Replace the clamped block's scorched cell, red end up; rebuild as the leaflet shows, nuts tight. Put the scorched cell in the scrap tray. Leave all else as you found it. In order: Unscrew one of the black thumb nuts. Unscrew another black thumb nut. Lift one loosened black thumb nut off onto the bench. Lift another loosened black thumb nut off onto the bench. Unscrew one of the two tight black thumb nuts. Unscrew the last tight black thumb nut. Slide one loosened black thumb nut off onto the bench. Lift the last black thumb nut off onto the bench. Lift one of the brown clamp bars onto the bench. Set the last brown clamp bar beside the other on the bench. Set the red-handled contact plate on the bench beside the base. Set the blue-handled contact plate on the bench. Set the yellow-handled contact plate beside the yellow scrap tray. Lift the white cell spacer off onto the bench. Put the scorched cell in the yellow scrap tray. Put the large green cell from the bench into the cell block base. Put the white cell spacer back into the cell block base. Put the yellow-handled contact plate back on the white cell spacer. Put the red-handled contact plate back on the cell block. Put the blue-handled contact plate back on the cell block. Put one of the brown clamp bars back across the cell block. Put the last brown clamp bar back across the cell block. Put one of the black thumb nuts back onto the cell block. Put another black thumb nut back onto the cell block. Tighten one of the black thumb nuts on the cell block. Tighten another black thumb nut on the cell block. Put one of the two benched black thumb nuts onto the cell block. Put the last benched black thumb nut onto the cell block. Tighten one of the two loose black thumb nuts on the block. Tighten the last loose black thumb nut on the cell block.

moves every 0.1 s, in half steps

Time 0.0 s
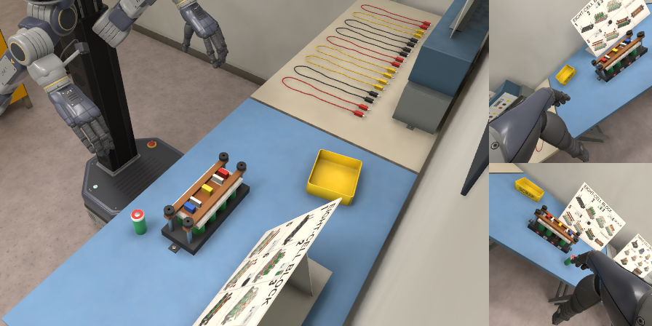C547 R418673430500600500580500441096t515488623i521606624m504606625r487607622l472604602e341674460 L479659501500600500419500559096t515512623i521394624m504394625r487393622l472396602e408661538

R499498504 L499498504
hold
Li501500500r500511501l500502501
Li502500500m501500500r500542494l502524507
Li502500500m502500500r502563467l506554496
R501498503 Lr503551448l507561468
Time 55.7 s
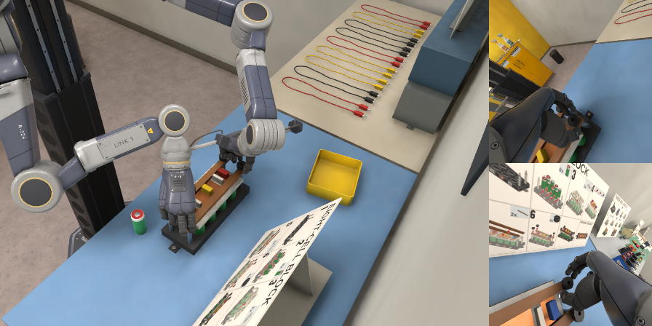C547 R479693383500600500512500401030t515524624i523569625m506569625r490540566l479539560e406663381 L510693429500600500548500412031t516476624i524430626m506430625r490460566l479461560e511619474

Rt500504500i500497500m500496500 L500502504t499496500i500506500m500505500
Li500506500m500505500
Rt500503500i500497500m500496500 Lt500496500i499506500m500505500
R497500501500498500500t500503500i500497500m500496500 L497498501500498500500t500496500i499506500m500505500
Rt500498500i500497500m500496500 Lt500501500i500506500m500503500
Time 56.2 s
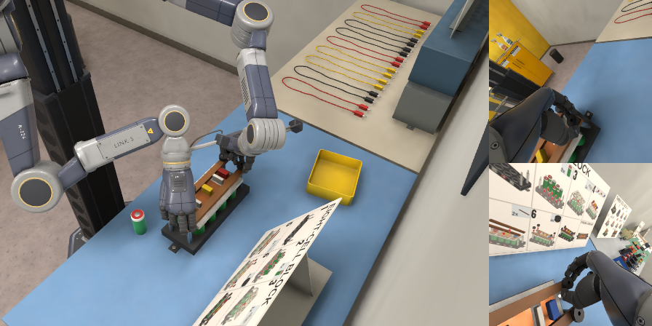C547 R479693383499600500513500401021t515528624i523565625m506563625r490540566l479539560e406663381 L510693429500600500548500412020t515472625i524438626m506437626r490460566l479461560e512619474

R499500504500498500500t500498500i500497500m500499500 L497498501500498500500t500498499i500502499m500502499
R499498504500490500500t500501500i500501500 L497498501500490500500t501491498i499504498m500504498r500500499l500500499e500496500
R497498503502450501500t500507499i500499500m500498499r500500499l500500499e455498479 L500498500498450499500t501488497i499504498m500505498r500500497l501500497e506504517
R497500503502408501500t501512497i499496499m500495498r500500497l501500497e414494461 L499498502498408499500i499505498
R496498500501388498500t501514496i499494498m500493497e401480450 L497498501500388500500i499507498m500506498r500500497l501499497
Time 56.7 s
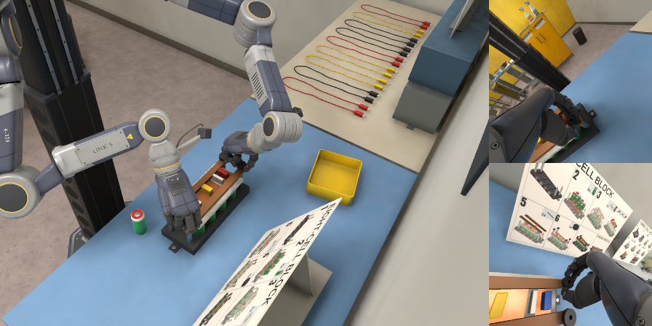C547 R479693383499600500558501418019t516530624i523565625m506563625r490540564l479539558e396662376 L510693429501600500583499444018t514471624i524439625m506437626r490460563l479461557e513621479

R498496499501386498500r500500497l501501497 L497496501500386500500t503489497m500507497r500500497l501500497
R500496500502388501500t500512497i499493498r500500497l501501497e428434424 L497496501497388501500t503487497i498508498l500500498e510530600
R502494501502390501500m500494498 L499498502497390501500m500507497r500500497l500500498
R502494501503400499500r500500497l500500498 L499496502498400499500t502486496r500500497l500500498e494526600
R501494503503410499500l500500498 L499496502498408499500l500499498
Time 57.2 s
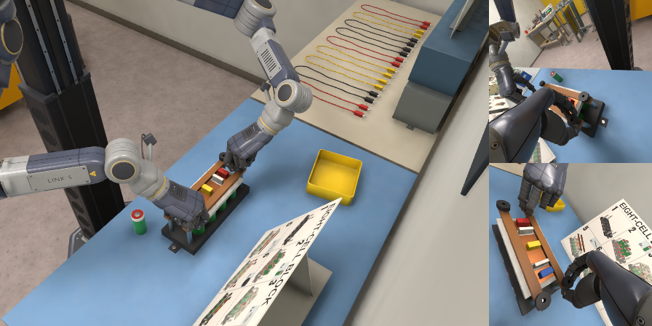C547 R479693382498600499600502506018t516531624i523565625m506562625r490540560l479540554e380644357 L510693429501600500591499541018t515470624i524439626m506437625r491460559l479461553e515629506

R501494503503414499500r500501497l500500498 L499498502499414502500i498509497r500499498l500499498e482520583
R500496504503418499500 L499498502499418502500
R500496506503420499500 L499498502498420499500
R500496506503416499500t499511497r499501499l500501499 L499496502498416499500r499499499l500499499e479506563
R498496506503412499500 L499496502500414500500e479506552
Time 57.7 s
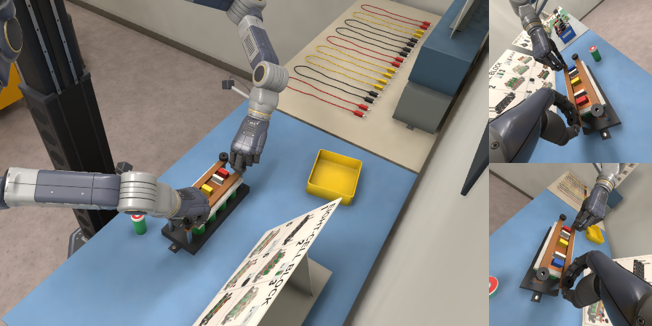C547 R480693382499600499566501575018t515531624i523565625m506563625r490541557l479540552e388630348 L510693428500600500534500594017t515470624i524439626m506437625r490459557l478459551e509633527

R498496506502412501500 L499498502500414500500e467532537
R498496506500414500500i500493498r500501499l500501499 L501498503500416500500r500499499
R496496505500412500500 L500498504500414500500e454560508
R497496503502410501500 L500498504500410500500
R497498503501404503500t502512497i499495499r500501499 L500498504499404497500
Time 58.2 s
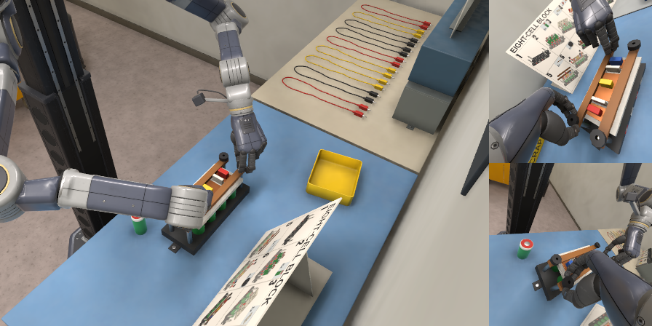C547 R480693383500600500489500599017t514530624i524564625m506562625r490542556l478542551e410628351 L510693428499600500454500589017t515470624i524439626m506437625r490458556l478459551e497647532

R495498502499396502500e606470535 L498500506501396498500
R495496502498390499500 L498498506501390498500
R496496500500388500500e593468548 L497498503501388498500e466550398
R496496500499388502500 L497498503501386498500
R496494500497388501500t503513496 L499496502503388499500e507504385
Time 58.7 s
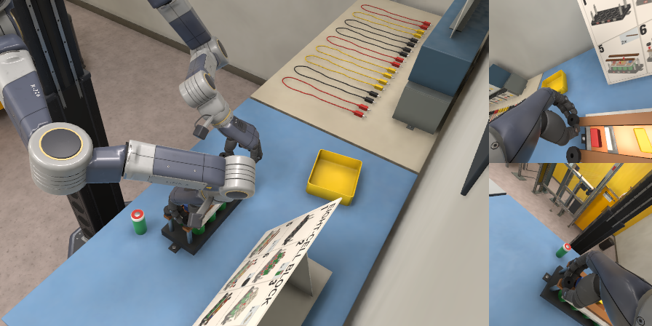C547 R480692383500600501408499540018t514530624i523563625m506562625r490543556l478542551e434620361 L510693429500600499400500504017t517470624i524438626m506438625r490458556l478459551e484664509

R496494500497410501500 L497494501503412499500
R497496501500454500500 L497494501501454498500t499487497r500499500
R499498502500488500500
Rt500510497m500496498
Rt499507498i499495498m500497499
